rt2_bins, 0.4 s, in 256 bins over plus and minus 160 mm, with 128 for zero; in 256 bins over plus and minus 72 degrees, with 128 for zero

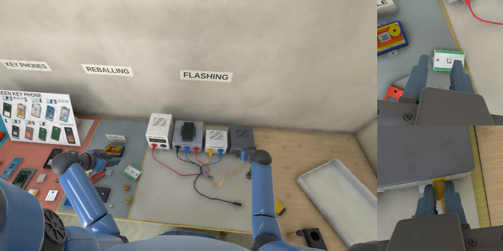R 552 -253 52, 51 -1 -86, -1 -100 0, 16. L 420 373 159, 49 -28 -83, -50 -87 0, 33. Base. Camera 104 6 896, 59 5 -81, 9 -100 0

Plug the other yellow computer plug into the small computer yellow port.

0 128 128 128 128 128 128 175 128 128 128 128 128 128 166 128 128 128
